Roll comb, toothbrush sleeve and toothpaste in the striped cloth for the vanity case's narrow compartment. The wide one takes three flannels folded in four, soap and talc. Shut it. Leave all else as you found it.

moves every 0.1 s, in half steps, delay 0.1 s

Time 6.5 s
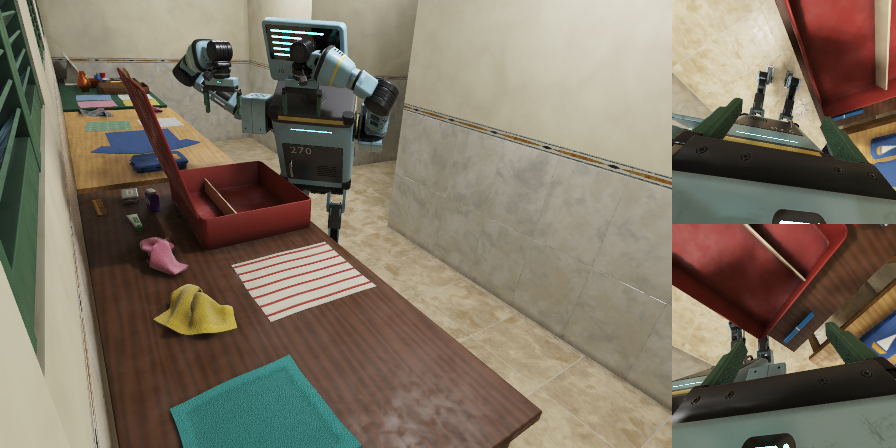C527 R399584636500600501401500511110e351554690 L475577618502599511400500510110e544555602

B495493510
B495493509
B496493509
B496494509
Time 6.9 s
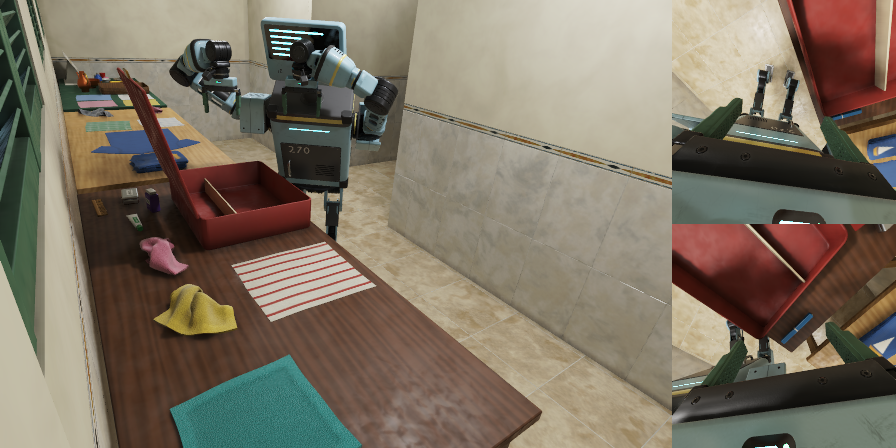C527 R398583636500600501400500508110e348554689 L475577620501599511400500507110e544555607

B496495508
B497495506
B498496505
B498497504
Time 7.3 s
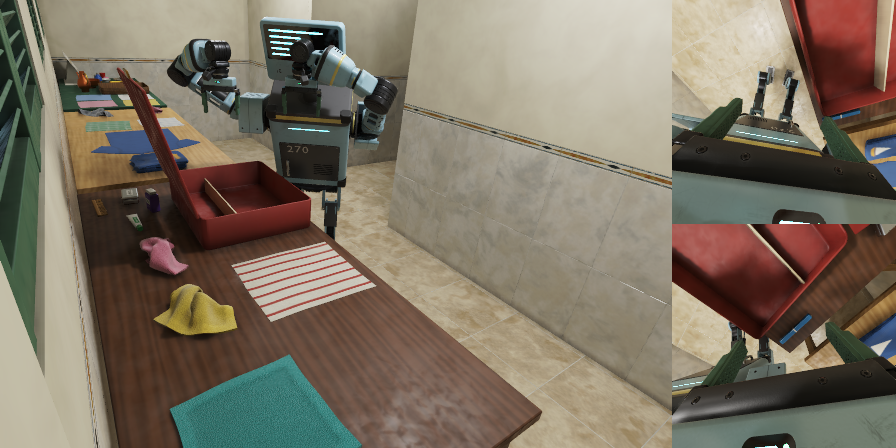C527 R397583636500600501400500506110e346554687 L474577621501599511400500504110e544555610

B498498503
B499498502
B499499502
hold
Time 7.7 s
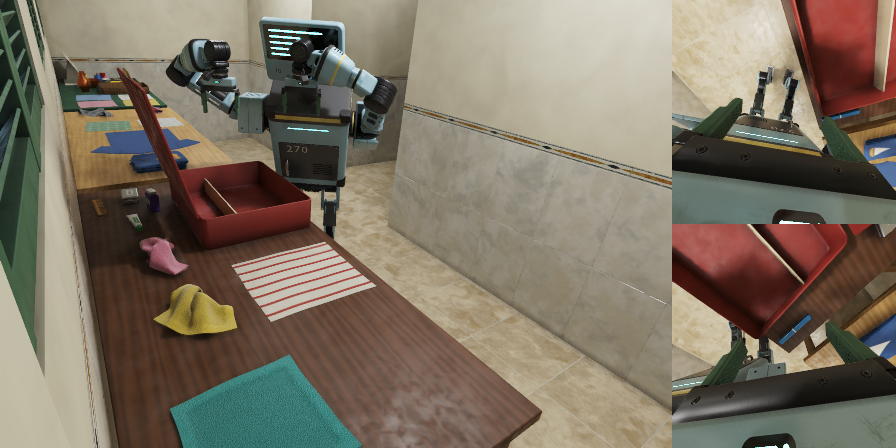C527 R397583636500600501400500505110e345554687 L474577622501599511400500503110e544555611

hold
hold
hold
hold
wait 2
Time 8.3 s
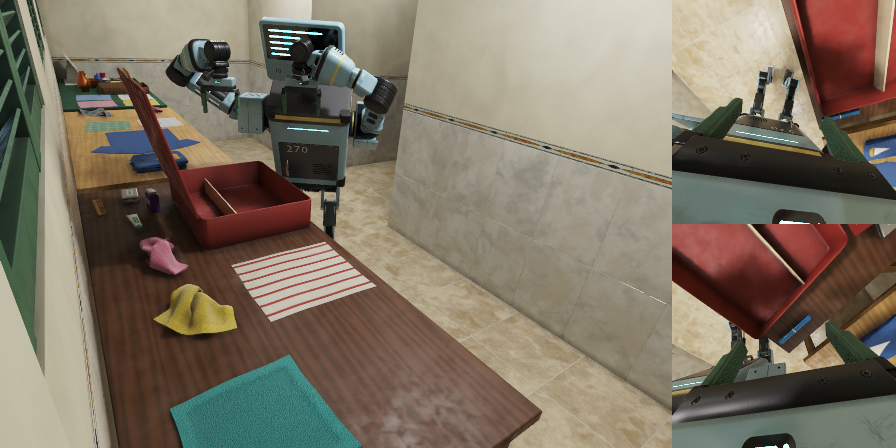C527 R397584636500600501400500505110e345554686 L474577622501599512400500503110e544555612

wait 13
R483504511500516500460
R468506524500532500460
R460508530500538500460
R459508528500538500500e480542526
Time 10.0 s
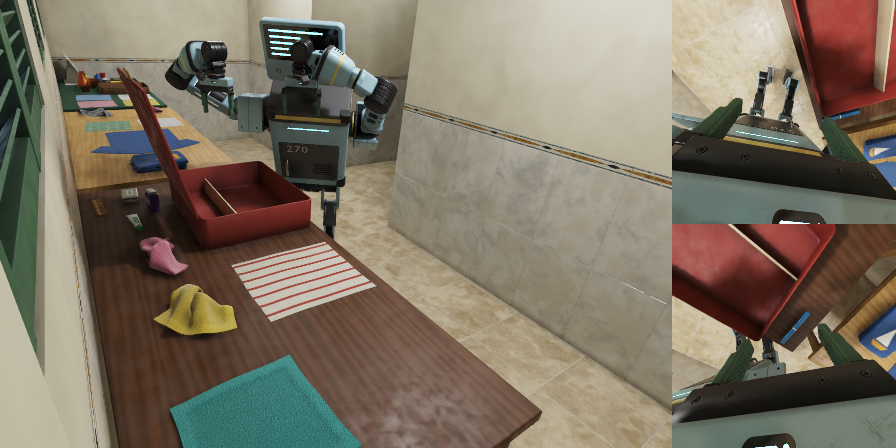C527 R392584639500600500402500520083e343558689 L474577622501599512400500503110e544555612

R460506527500538500500e485536533
R462506526500538500500e489530537
R462508526501538502500e490528539
R459508526501538502500e497522544
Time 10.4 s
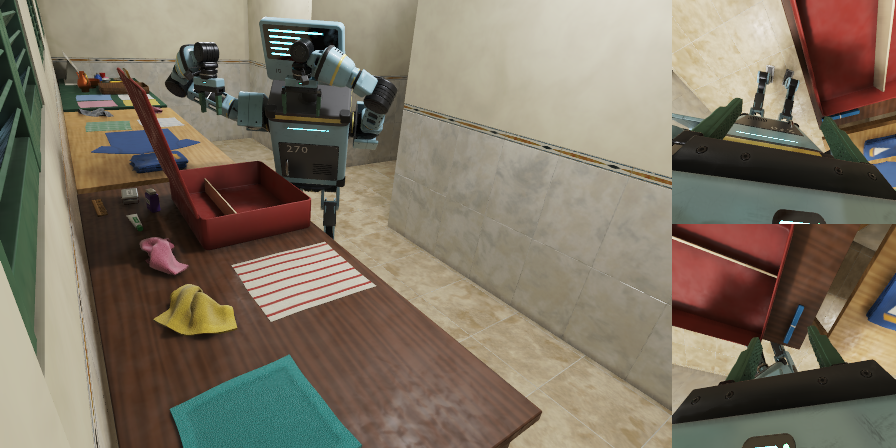C527 R384586645500600500412500547065e339566695 L474577622501599512400500503110e544555612

R460508524500538500500e503514554
R460506524500538500500e512500562
R462506523500538503500e522484572
R462508520500538503500e533472579
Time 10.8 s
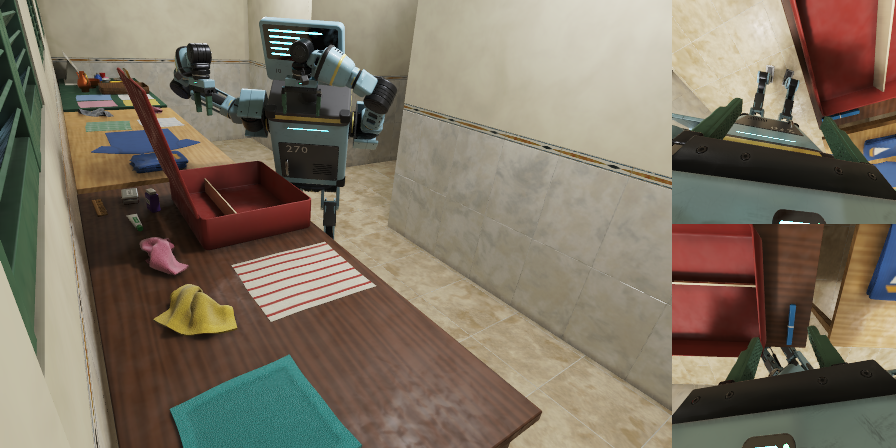C527 R375588651501600500429500570065e340570707 L474577622501599512400500503110e544555612

R461508519500538500500e544464580
R461506519500538500500e553456575
R463506517500538500500e549460561
R463508515498538501500e537476542
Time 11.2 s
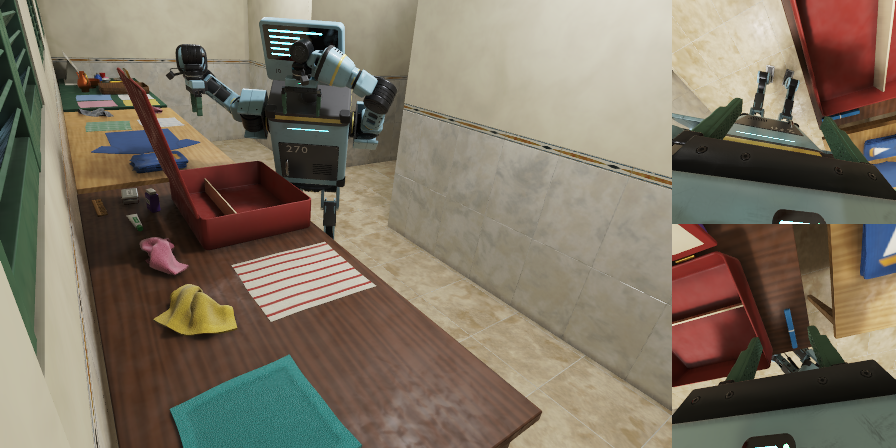C527 R367590655501600500452500588065e349563723 L474577622501599512400500503110e544555612

R463510512500538503500
R465508511501538502500
R465508511500538500500
R466508509500538500500
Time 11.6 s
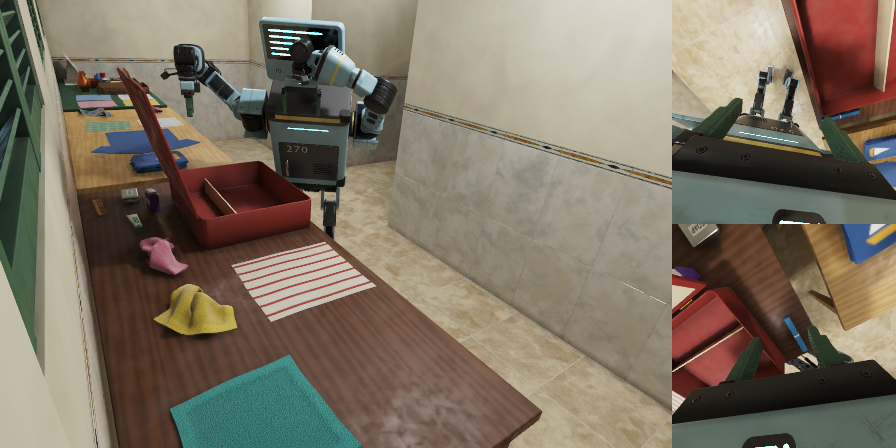C527 R359591658500600500480500598065e355559731 L474577622501599512400500503110e544555612

R468508505498538501500
R470508504500538500500
R470510501500538500500
R470510498501538502500
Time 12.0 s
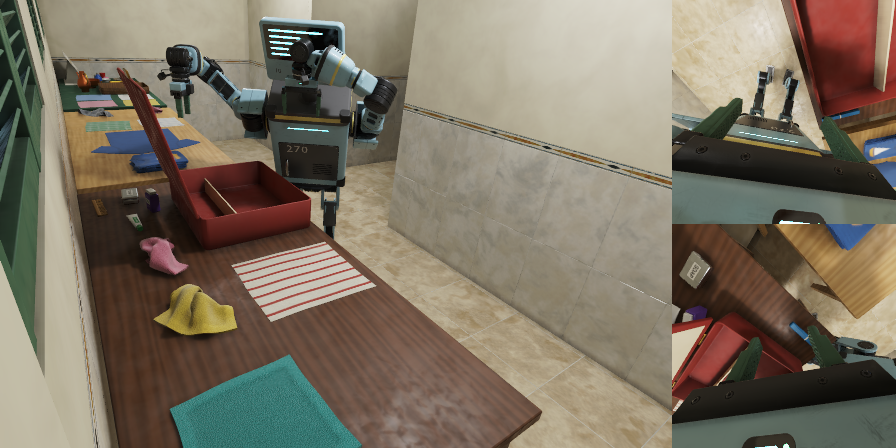C527 R352593659501600500509500600065e358558733 L474577622501599512400500503110e544555612

R473508496501536502500
R475508495498536501500e492506493
R477510490498538501500e488510492
R477510488500538500500
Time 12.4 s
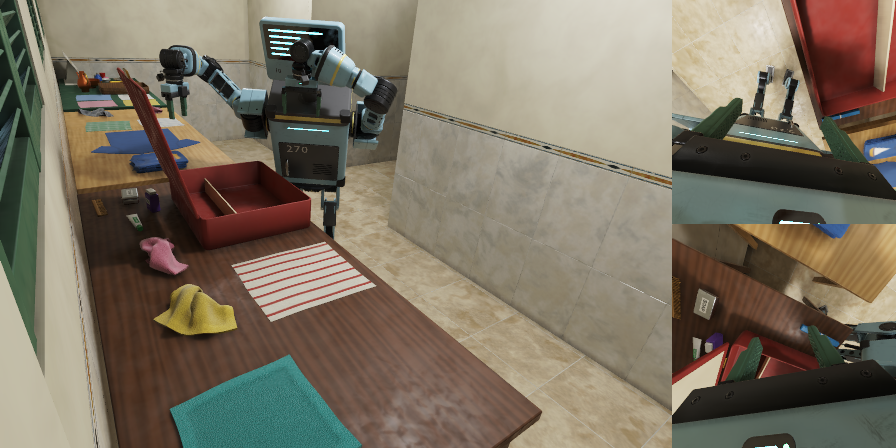C527 R346595659500600500537500593065e359556733 L474577622501599512400500503110e544555612

R477510488500538500500
R479510486500538500500
R477510485500538500500e496492485
R477510485498538501500e483510485
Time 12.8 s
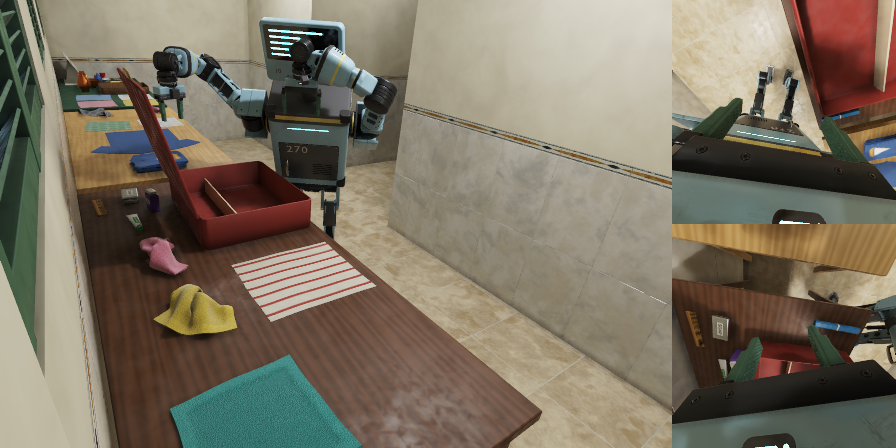C527 R341598656500600500562500578065e358554730 L474577622501599512400500503110e544555612

R477510485498538501500e483510485
R477510485500538500500
R476510483500538500500
R476510483500538500500
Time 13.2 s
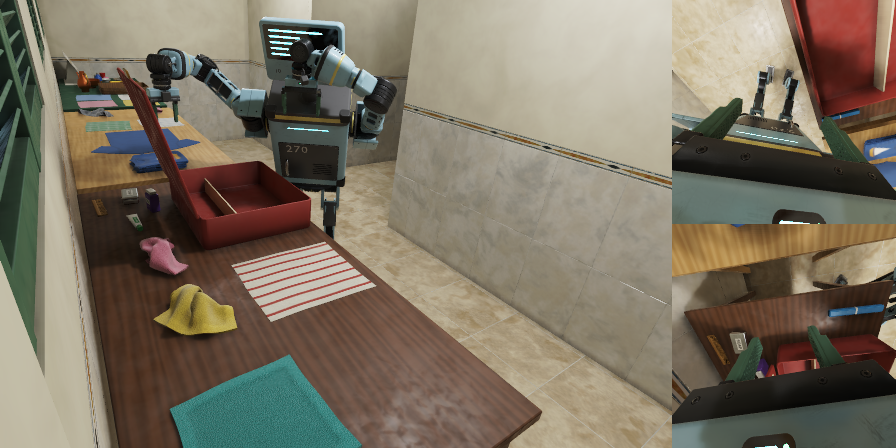C527 R336600653500600500582500557065e355555726 L474577622501599511400500503110e544555612

R475510485500538500500
R475510485500538500500
R476512483498538501500
R475512482498538501500
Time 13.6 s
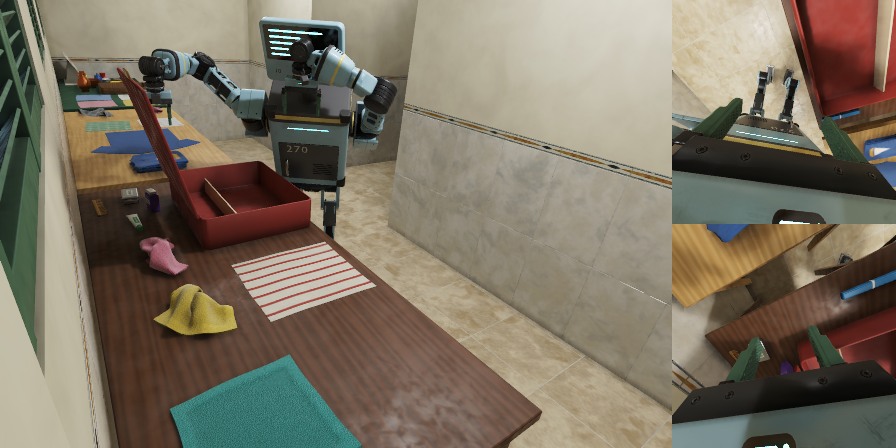C527 R331602649500600500595499531065e355552722 L474577622501599512400500503110e544555612

R473510483500538500500
R473510483500538500500
R473512483500538500500
R475512482500538500500
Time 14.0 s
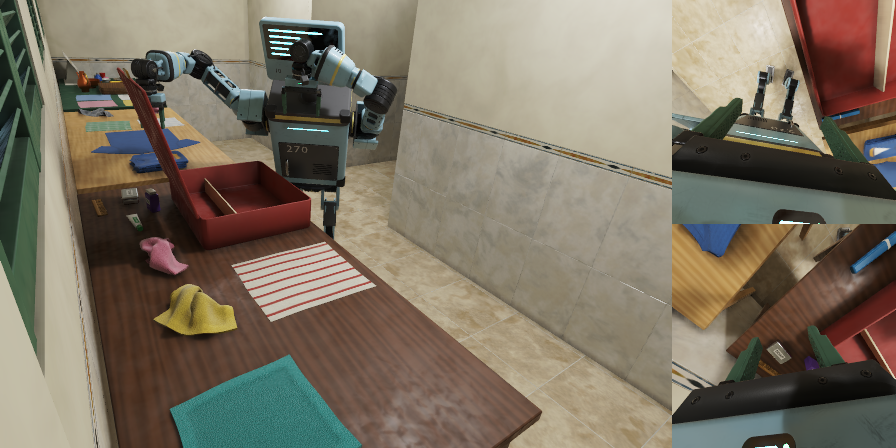C527 R325604645500600500600500502065e354550717 L474577622501599512400500503110e544555612

R475512482500536500500
R472512481498536501500
R471512483498538501500
R472512481500538500500
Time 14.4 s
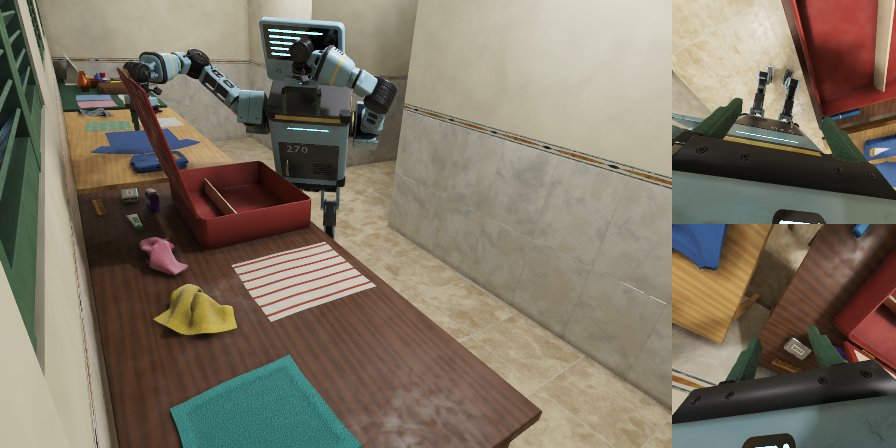C527 R319607641500600500597500474065e352549711 L474577622501599511400500503110e544555612

R471512480500538500500
R471512480500538500500
R472512481500538500500
R472512481501538502500
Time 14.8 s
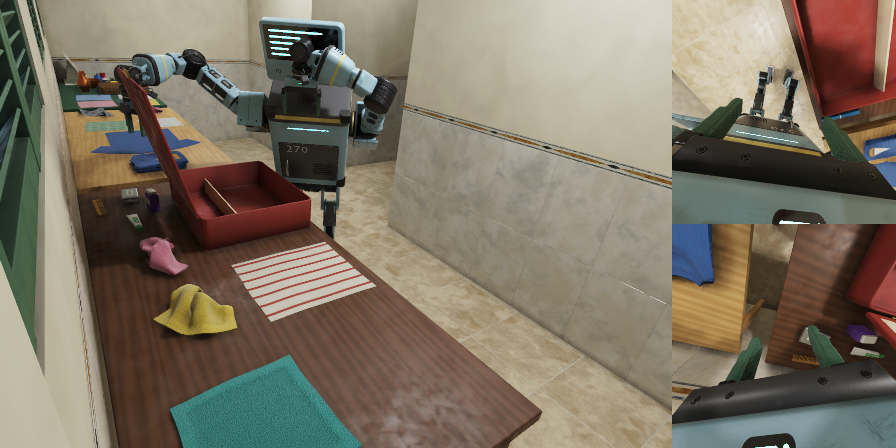C527 R312610637501600500585499447065e350549705 L474577622501599511400500503110e544555612

R471512480501538502500
R469512481498538501500
R469512481498538501500
R469512481500538500500
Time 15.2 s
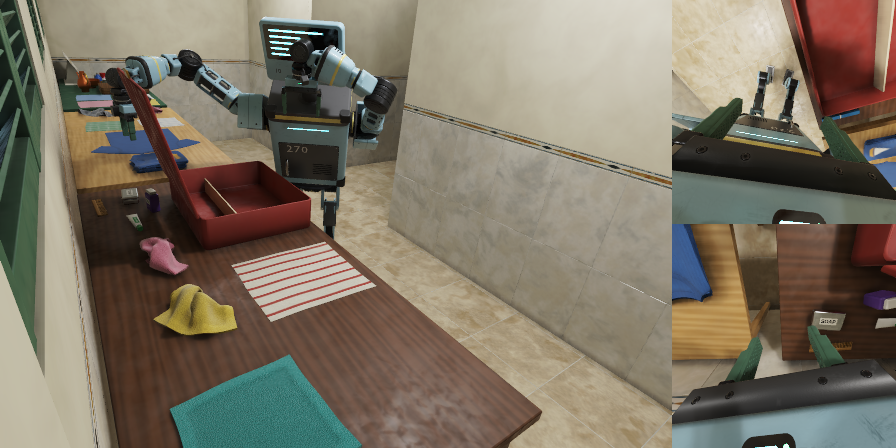C527 R306612633500600500566500425065e349549697 L474577622501599512400500503110e544555612

R470514478500538500500
R470514478500538500500
R468514480500536500500
R471512483498534501500
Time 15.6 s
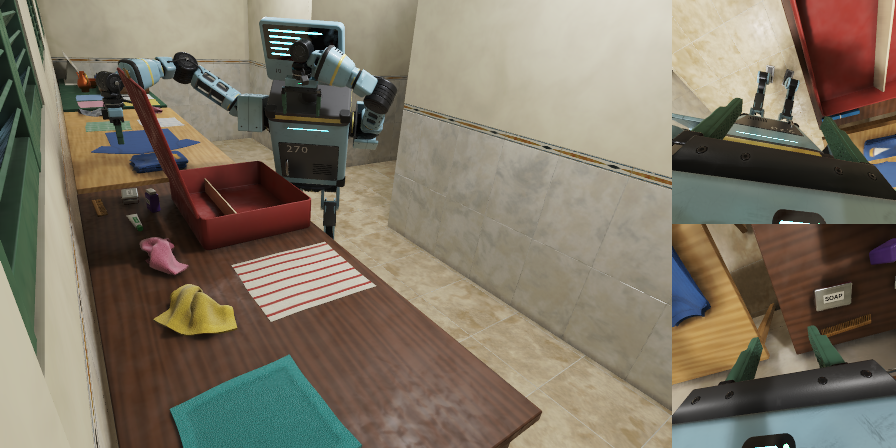C527 R299615629500600500542500409065e347551689 L474577622501599511400500503110e544555612

R481506490498522501500
R495502497
hold
hold
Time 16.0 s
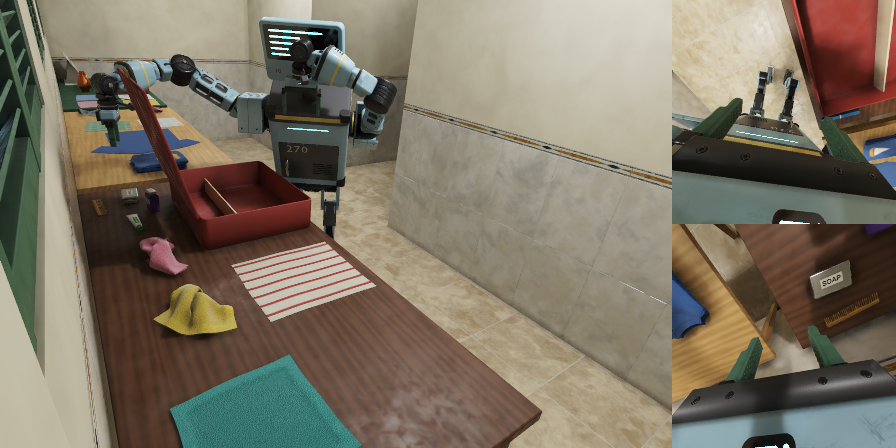C527 R296616627500600500529500404065e345553685 L474577622501599511400500503110e544555612

R506496498499504493480
R513492494499510486500
R518490493495516478500
R522486492494520474500
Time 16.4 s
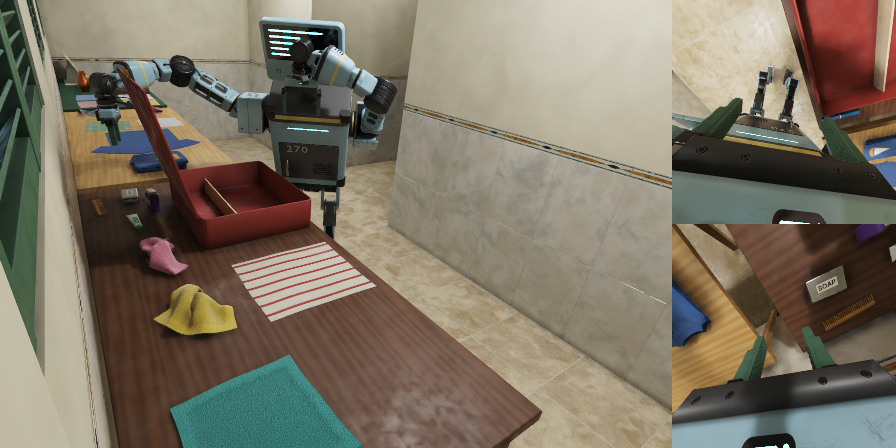C527 R298615626507600498524497403045e345554684 L474577622501599512400500503110e544555612

R522484492496520473500
R522486492496520473500
R524486491493520472500
R522486492493520472500
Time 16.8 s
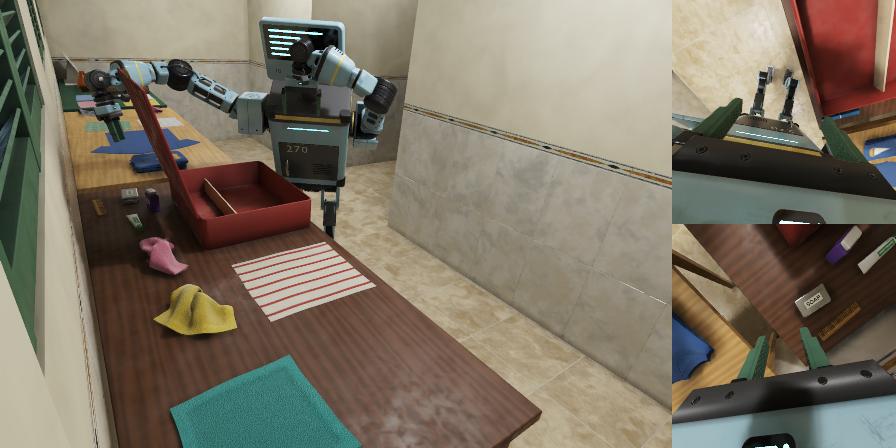C527 R302612624526596491508489401045e343558683 L474577622501599512400500503110e544555612

R519486492495520471500
R521486491496520473500
R521486491496520473500
R519484492493520472500
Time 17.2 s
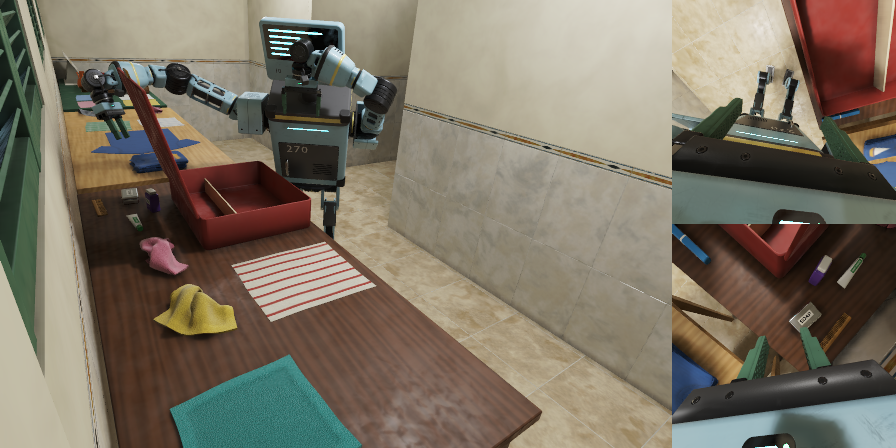C527 R307609622544588481490484402045e341562683 L474577622501599512400500503110e544555612

R518486491493520472500
R518486491496520473500
R518486491496520473500
R518484491493520472500
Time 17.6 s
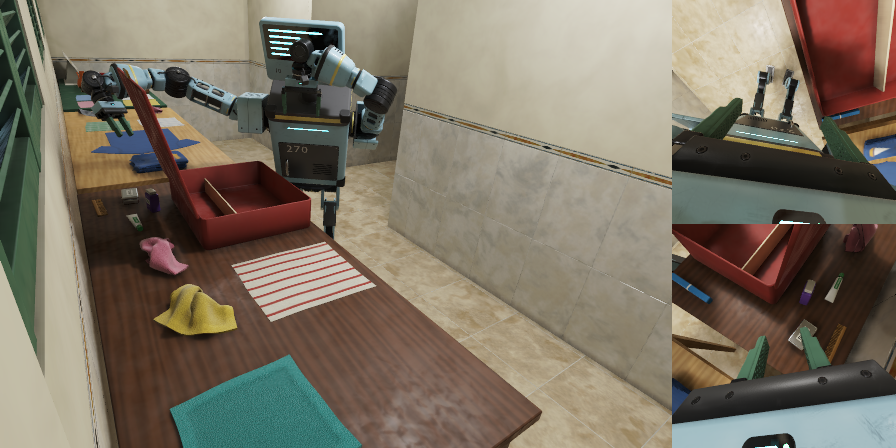C527 R311605620557576470471484406045e339565685 L474577622501599512400500503110e544555612

R517482489493520472500
R515484490495520471500
R515484490496520473500
R515484490494518474500
